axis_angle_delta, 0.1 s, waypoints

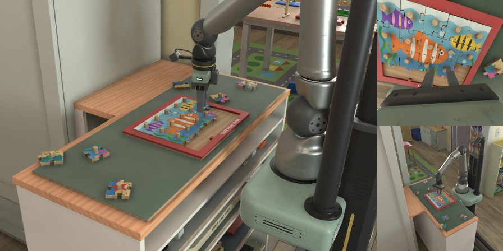R 363 -8 64, 0 0 -100, 34 -94 0, 30. Base. Camera -223 1082 643, 44 -77 -46, -86 -51 3

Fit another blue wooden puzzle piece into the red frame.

position: 2.5 6.0 0.8; rotation: 0.00 -0.01 1.00 9.4
base: 0.0 0.0 0.0
